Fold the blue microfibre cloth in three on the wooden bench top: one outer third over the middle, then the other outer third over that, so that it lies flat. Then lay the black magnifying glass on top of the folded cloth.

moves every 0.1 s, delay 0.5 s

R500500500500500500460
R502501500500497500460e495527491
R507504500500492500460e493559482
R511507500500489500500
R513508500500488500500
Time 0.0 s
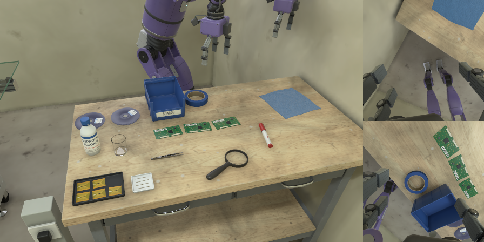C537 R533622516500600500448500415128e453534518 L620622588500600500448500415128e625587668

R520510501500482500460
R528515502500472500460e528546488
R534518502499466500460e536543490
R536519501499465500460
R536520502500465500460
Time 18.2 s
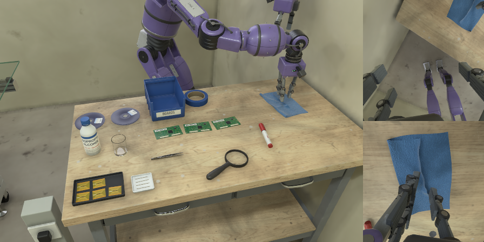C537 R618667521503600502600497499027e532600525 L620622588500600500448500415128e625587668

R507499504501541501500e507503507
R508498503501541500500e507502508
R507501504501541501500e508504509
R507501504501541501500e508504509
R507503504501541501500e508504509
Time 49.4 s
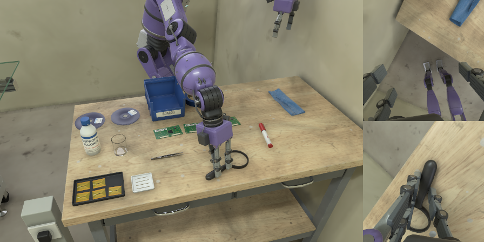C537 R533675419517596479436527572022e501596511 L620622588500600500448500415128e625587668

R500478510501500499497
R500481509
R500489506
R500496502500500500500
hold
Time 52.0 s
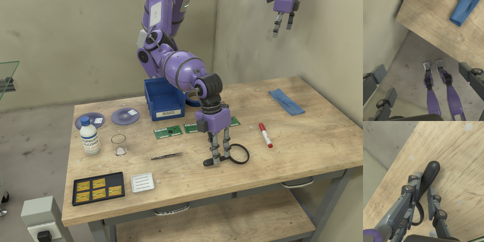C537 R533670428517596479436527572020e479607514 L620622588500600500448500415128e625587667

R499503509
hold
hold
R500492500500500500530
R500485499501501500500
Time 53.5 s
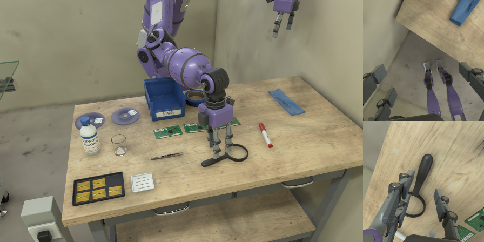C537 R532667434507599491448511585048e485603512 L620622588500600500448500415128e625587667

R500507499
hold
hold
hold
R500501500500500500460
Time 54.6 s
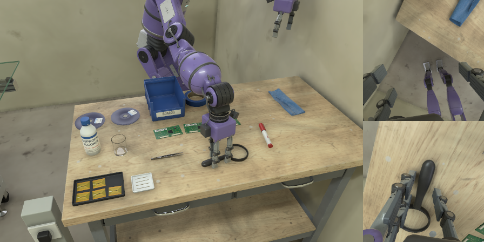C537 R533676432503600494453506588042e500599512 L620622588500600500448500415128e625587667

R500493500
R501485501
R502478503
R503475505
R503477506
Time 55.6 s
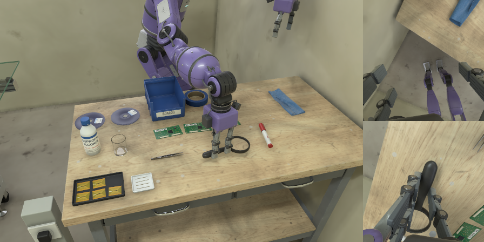C537 R534668433502600494453507588021e493600511 L620622588500600500448500415128e625587667

R504499504500498500500
R513496511500494500500
R521494519501490500500
R528492526501487500500
R533493530501485500500
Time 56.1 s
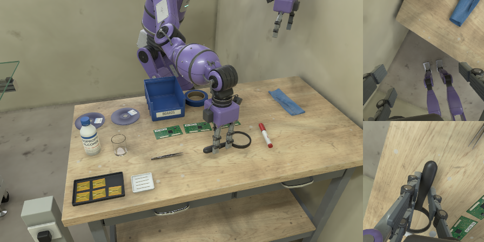C537 R534663434502600494453506588021e491600511 L620622588500600500448500415128e625587667

R536495533501484500500
R539497535501483500500e508506504
R541498537501481500500
R542499538501481500500
R542500538501481500500
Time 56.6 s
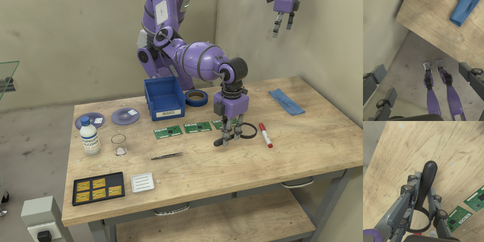C537 R545661444503600495439506579021e490603512 L620622588500600500448500415128e625587667

R542499538501481499500
R541499538501481499500
R541499537501481500500
R542500537501481500500
R542500538500481499500
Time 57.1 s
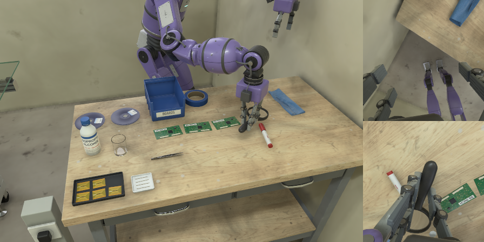C537 R564660462503600496418505556021e496607515 L620622588500600500448500415128e625587667

R542500538500481499500
R542499538500481499500
R542499538501481499500e531495512
R541500538501482499500e532494513
R541500536500482499500
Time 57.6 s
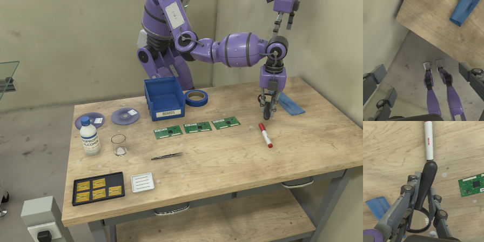C537 R589660484504600499402504519021e510610519 L620622588500600500448500415128e625587667

R537503534500483499500
R529508527500487499500
R519515517500491499500
R509521508
R502523502
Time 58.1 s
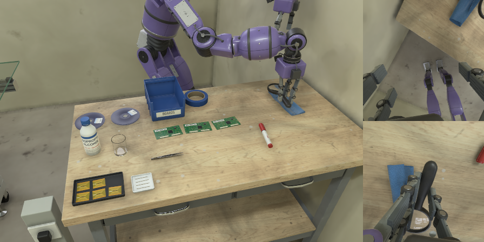C537 R613660506505600501402505483021e527609526 L620622588500600500448500415128e625587667

R500521500
R500516500
R500511500
R499507500
hold
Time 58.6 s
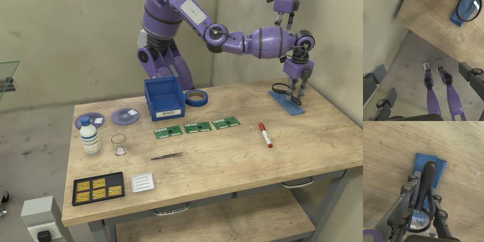C537 R624666516506600502406506466021e539608535 L620622588500600500448500415128e625587667

hold
R500500500
hold
R500500500500499500511
hold
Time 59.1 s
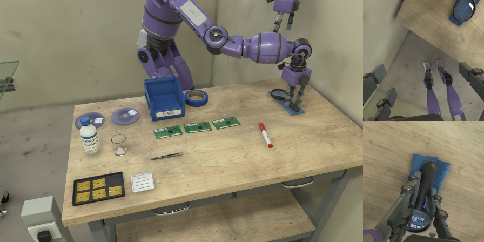C537 R624674516506600502406506466021e539611537 L620622588500600500448500415128e625587668

R500500500500500500500
hold
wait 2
R500495500500500500509
R499486499
R495475498500500500506
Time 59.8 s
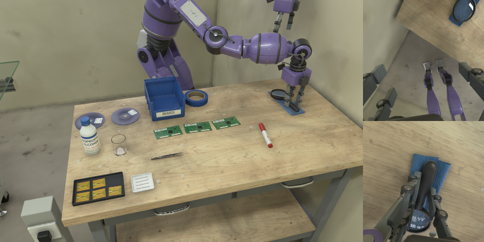C537 R624675516506600502406506465022e539611537 L620622588500600500448500415128e625587667

R486467496
R478461495
R471456493e475492477
R470455493
R471459493e477486479
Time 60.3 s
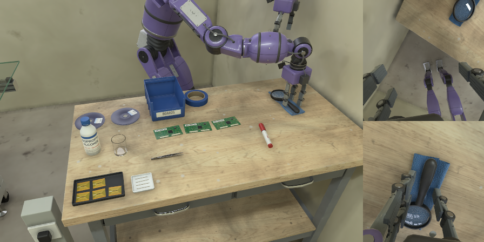C537 R624673516506600502406506466042e538610536 L620622588500600500448500415128e625587667

R479470495e482483482
R490486497e492488490
hold
hold
hold
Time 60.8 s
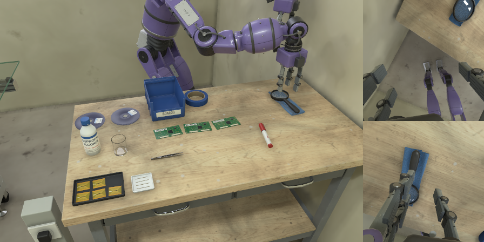C537 R613652513507600501406507466046e527607525 L620622588500600500448500415128e625587668

hold
hold
hold
R500500500
hold
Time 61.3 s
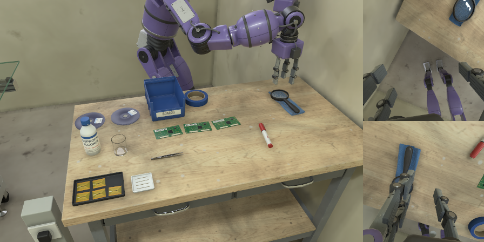C537 R606642512506600502406506466046e522603521 L620622588500600500448500415128e625587668

hold
hold
hold
hold
hold
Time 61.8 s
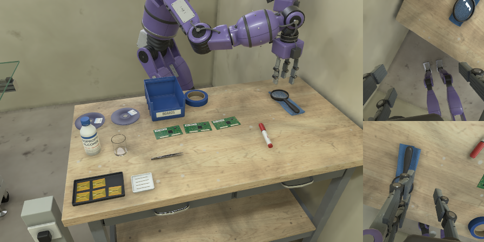C537 R606642512506600502406506466046e522603521 L620622588500600500448500415128e625587668

hold
hold
hold
hold
hold
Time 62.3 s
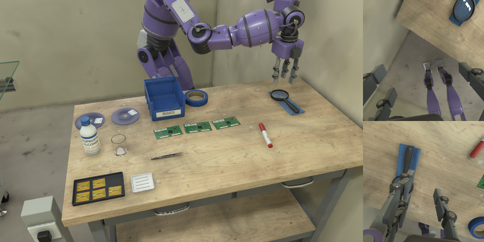C537 R606642512506600502406506466046e522603521 L620622588500600500448500415128e625587668

done
